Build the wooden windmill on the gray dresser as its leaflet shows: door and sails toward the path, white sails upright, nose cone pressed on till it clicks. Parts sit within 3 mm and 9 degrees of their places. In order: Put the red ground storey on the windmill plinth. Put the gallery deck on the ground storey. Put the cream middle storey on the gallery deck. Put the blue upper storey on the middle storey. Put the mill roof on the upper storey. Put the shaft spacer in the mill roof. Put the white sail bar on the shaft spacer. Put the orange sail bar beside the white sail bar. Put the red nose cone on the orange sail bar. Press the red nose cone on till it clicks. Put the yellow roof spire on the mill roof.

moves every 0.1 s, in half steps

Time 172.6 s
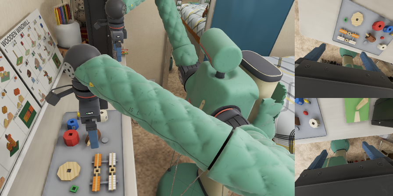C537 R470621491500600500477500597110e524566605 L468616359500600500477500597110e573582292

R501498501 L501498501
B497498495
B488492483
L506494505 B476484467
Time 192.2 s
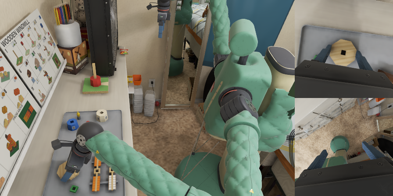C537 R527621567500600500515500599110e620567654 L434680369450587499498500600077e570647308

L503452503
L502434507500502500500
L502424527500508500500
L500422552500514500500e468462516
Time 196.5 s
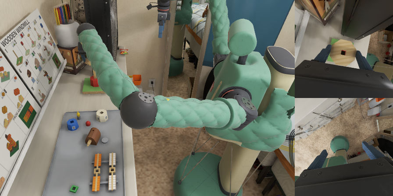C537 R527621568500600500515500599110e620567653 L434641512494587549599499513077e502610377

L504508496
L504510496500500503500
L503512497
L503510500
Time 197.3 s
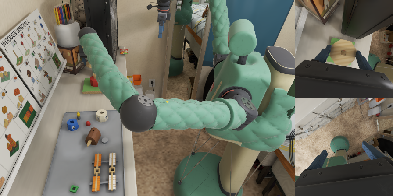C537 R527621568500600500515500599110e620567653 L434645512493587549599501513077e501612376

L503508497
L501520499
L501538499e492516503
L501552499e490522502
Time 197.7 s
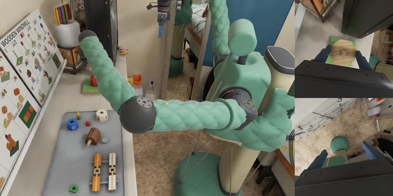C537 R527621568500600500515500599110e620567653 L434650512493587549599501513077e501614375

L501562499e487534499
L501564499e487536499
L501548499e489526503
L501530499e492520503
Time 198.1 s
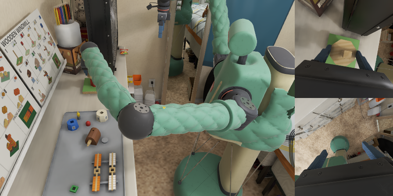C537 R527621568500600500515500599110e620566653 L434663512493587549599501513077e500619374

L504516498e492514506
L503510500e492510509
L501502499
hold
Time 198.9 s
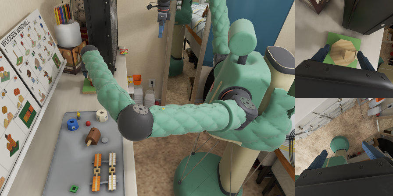C537 R527621568500600500515500599110e620566653 L434666512493587549599501513088e499620374

hold
hold
hold
L504488493
L504478487
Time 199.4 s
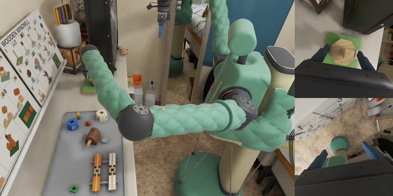C537 R527621568500600500515500599110e620566653 L434665511493587549599501513088e500620374

L506462479
L509454464499502501478
L517462442493510502500e518492475
L525474421486518503500e522494468
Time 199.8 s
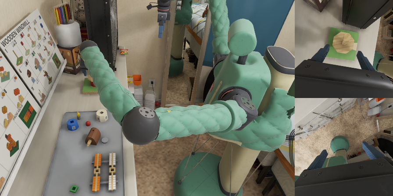C537 R527621568500600500515500599110e620567653 L436657501494589546600502508075e504618368

L527490416480522503500e520502467
L529504411479526502500e520504467
L529510411479528502500e522504468
L529508411479528505500e523504467
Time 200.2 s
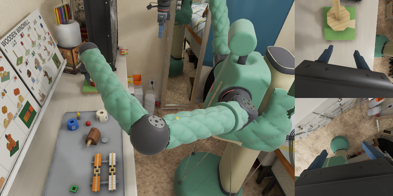C537 R527621568500600500515500599110e620567653 L442658482499594533599505488066e510617359

L530508413479526505500e522506468
L529508411477526503500e522504471
L527508413477526503500e523508470
L529508411477528503500e525510468
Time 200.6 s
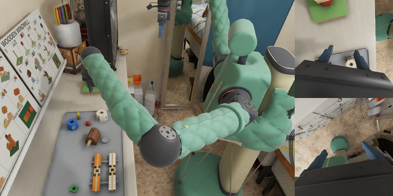C537 R527621567500600500515500599110e620567653 L448660462501598518594505468066e517618350

L527508413477526503500e526506470
L526510414477526503500e526508470
L522516430482522502500e521510475
L517522447486516503500
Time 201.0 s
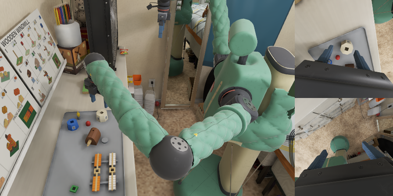C537 R527621567500600500515500599110e620566653 L453664445500600503587501451066e524620341

L510524469490510502500
L505518489
L503508497
L503500500
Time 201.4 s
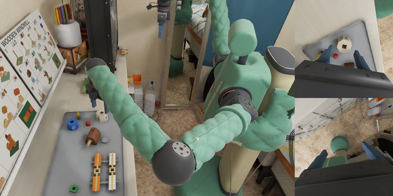C537 R527621567500600500515500599110e620566653 L454668442500600500586500448066e526622339

hold
hold
hold
L501498501
L502498504
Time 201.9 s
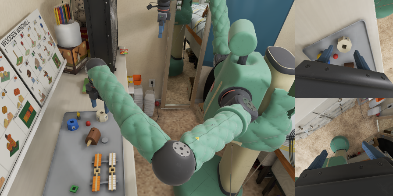C537 R527621567500600500515500599110e620566653 L454668442500600500586500448066e526622339

hold
hold
hold
L504504501
L504512501
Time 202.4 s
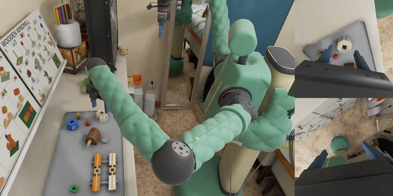C537 R527621567500600500515500599110e620566653 L454668443500600500586500448066e526622339

L504524501
L504534501
L504534501e492512503
L503530503e492506506
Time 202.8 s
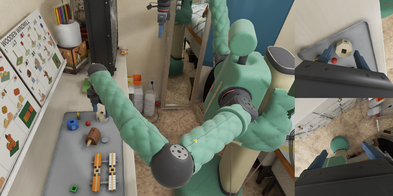C537 R527621567500600500515500599110e620566653 L454675443500600500586500448066e525625339

L503520503
L503512500
hold
L501498501
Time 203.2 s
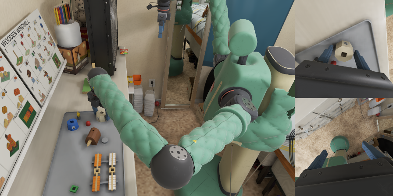C537 R527621567500600500515500599110e620567653 L454679443500600500586500448066e525626338

L503498503500500500477
hold
hold
hold
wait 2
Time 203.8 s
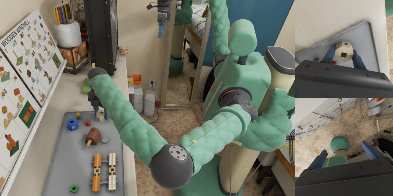C537 R527621567500600500515500599110e620567653 L454679443500600500586500448051e525626338

L503484500
L501470501
L499450507499498501500
L498436517499496501500
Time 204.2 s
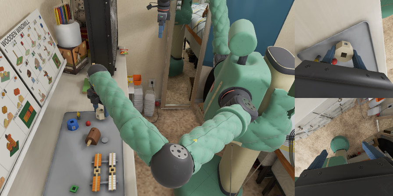C537 R527621567500600500515500599110e620567653 L454674444500600500586500449051e525624339

L491428544500488500500e469462545
L482432571500480500500e454452566
L477436588500474500500e447446582
L476444590500474500500
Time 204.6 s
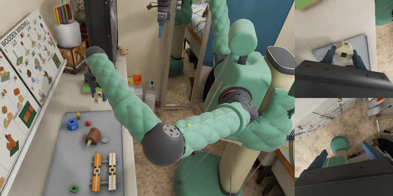C537 R527621567500600500515500599110e620566653 L450660457500600500592500461051e518614351

L476440593500474500500
L477444588500474500500e454460589
L477442591501474501500e459456593
L476442590500474503500e462460596
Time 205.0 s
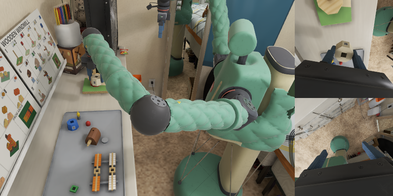C537 R527621567500600500515500599110e620566653 L444648477500600500598500480051e509604369

L474440591500474503500e465462599
L476444590500474500500e467466599
L477448588500474500500e470470601
L477458586501474501500e473478598
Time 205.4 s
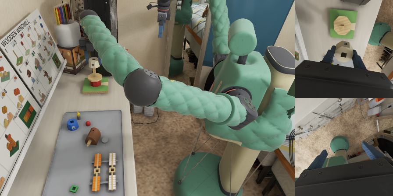C537 R527621568500600500515500599110e620566653 L438635498500600499600500500051e503595390

L479486571501478501500e475494581
L484514551501484501500e476506560
L492526526501492501500
L500522506
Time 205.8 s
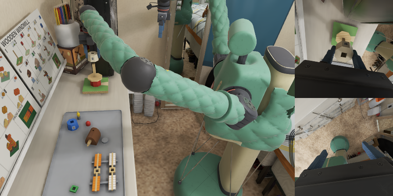C537 R527621568500600500515500599110e620566653 L435637510500600500599500513051e500593402

L503512497
hold
L503496500500500500490
hold
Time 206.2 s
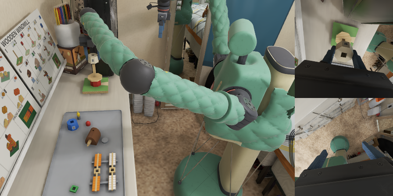C537 R527621568500600500515500599110e620566653 L435638510500600500599500513051e500594402

L501498499
L501498496
hold
hold
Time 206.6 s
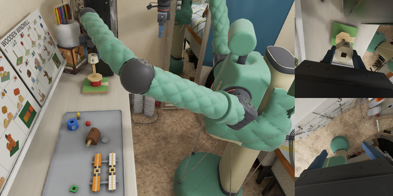C537 R527621568500600500515500599110e620566653 L435639511500600500599500513051e500594402

hold
hold
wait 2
L503498494
hold
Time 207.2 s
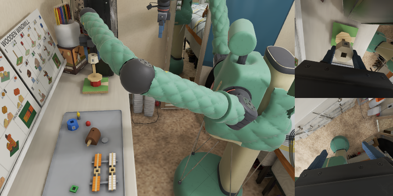C537 R527621568500600500515500599110e620566653 L435639510500600500599500513051e500594402

hold
L501496496
hold
hold
L501504499
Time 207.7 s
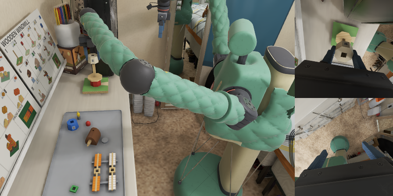C537 R527621568500600500515500599110e620566653 L435639510500600500599500513051e500594401

L500510497
L500514497
L500514497
L503512497
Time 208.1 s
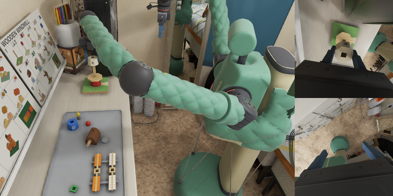C537 R527621568500600500515500599110e620566653 L434642510500600500599500513051e499596401

L503508497
L503504497
hold
hold
hold
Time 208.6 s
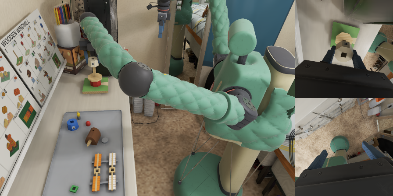C537 R527621568500600500515500599110e620566653 L434644510500600500599500513051e498597401

L503506497
L503518497e493510507
L500534497e489518506
L501548499e486526503
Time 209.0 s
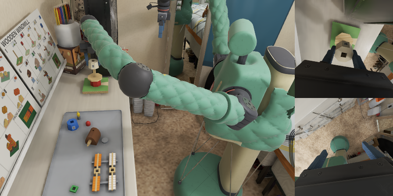C537 R527621568500600500515500599110e620566653 L434648510500600500599500513051e498598400

L503556497e484530502
L503552497e484530502
L503540497e485528505
L501528499e487522507
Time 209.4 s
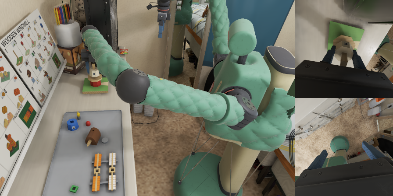C537 R527621568500600500515500599110e620566653 L434660510500600500599500513051e496603399

L501514499e492514509
L503506497e492512509
L503502497e493510507
Le493508510
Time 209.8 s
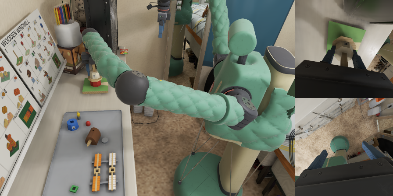C537 R527621568500600500515500599110e620566653 L434663510500600500599500513051e496604399

hold
hold
L501498499500500500511
hold
hold
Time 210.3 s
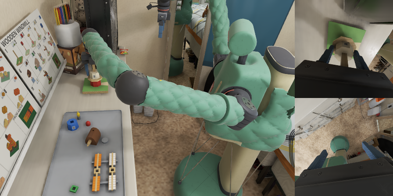C537 R527621568500600500515500599110e620566653 L434663510500600500599500513062e495604399

hold
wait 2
L503486497
L503474497
L503456494
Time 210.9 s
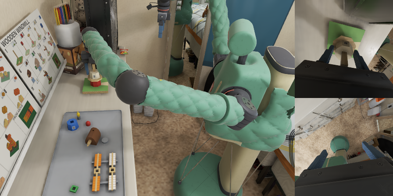C537 R527621568500600500515500599110e620566653 L434660510500600500599500513062e496603399

L501446484e504486504
L494456453501506501500e509494479
L492476421500512500500e513510452
L490498400500514500500e514522439
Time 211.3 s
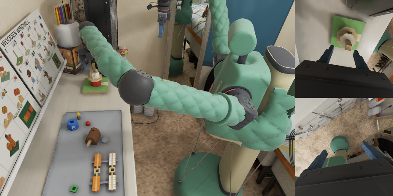C537 R527621568500600500515500599110e620566653 L433652501500600500600500508062e499601392

L490508397500514500500e515526434
L490514397500514500500e514530436
L489514398500516500500e517528439
L490514403500516500500e518528443
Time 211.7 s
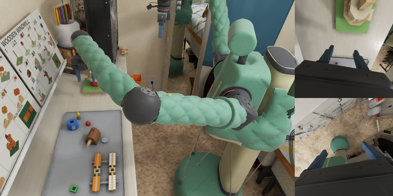C537 R527621567500600500515500599110e620566653 L430655481500600500600500499062e504606376

L490512397500514500500e520532441
L490512400500514500500e520530447
L490512400500514500500e521530448
L490512400500514500500e521530451
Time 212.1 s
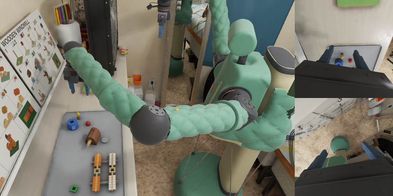C537 R527621567500600500515500599110e620567653 L427659456500600501599500486062e511612361

L490514400497516500500e521530454
L490514403497516500500e523526458
L492514407500514500500e521530460
L494520422500510500500e516528468
